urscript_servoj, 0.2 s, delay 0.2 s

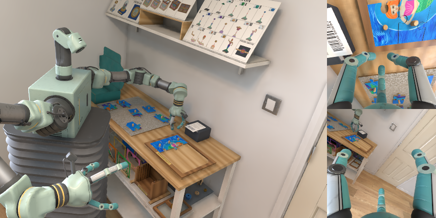R joints 29 129 -73 117 15 72 113, 304 -437 1144, 69 70 -19, 71 -70 2, 142, tips 0 -82 147, 71 41 147, -71 41 147. L joints 79 50 -83 79 -130 105 -123, 554 363 892, 0 -1 -100, -49 -87 1, 31, tips 0 24 147, 21 -12 147, -20 -12 146. Torso joints 369. Base. Camera 401 -1065 1710, 5 89 -44, 99 1 12
servoj([0.5124, 2.2506, -1.2798, 2.0370, 0.2548, 1.2636, 1.9806]) # right
rq_move(0) # right
set_thumb([0.000, -0.082, 0.147]) # right
set_index([0.071, 0.041, 0.147]) # right
set_middle([-0.071, 0.041, 0.147]) # right
servoj([1.3729, 0.8695, -1.4414, 1.3852, -2.2628, 1.8361, -2.1529]) # left
rq_move(199) # left
set_thumb([0.000, 0.024, 0.147]) # left
set_index([0.021, -0.012, 0.147]) # left
set_middle([-0.020, -0.012, 0.146]) # left
set_torso([0.369])
set_base([0.000, 0.000, 0.0000])

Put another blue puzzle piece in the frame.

servoj([0.5115, 2.2493, -1.2789, 2.0362, 0.2556, 1.2623, 1.9812]) # right
servoj([1.3296, 1.1255, -1.4153, 1.3385, -2.2121, 1.7916, -2.1560]) # left
rq_move(198) # left
set_thumb([0.000, 0.023, 0.147]) # left
set_middle([-0.021, -0.011, 0.146]) # left
set_base([0.000, 0.000, -0.0006])
